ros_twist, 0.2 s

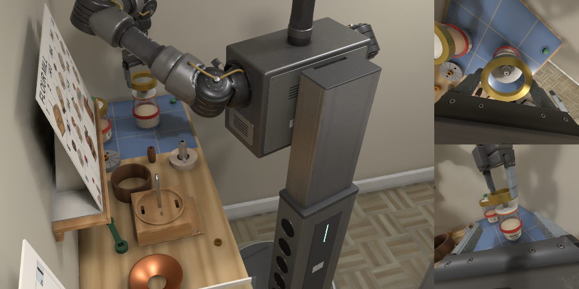R 456 153 160, 58 80 -12, 81 -59 0, 110. L 530 262 191, 0 0 -100, 8 -100 0, 96. Base. Camera -773 760 1013, 66 -41 -63, -52 -85 0

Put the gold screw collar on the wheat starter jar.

right_twist: {linear: {x: 0.056, y: 0.145, z: -0.115}, angular: {x: -0.01, y: 0.01, z: -0.39}}
right_gripper: {position: 0.110}
left_twist: {linear: {x: 0.007, y: 0.005, z: -0.003}, angular: {x: 0.00, y: 0.00, z: 0.00}}
left_gripper: {position: 0.087}
cmd_vel: {linear: {x: 0.000, y: 0.000}, angular: {z: 0.00}}
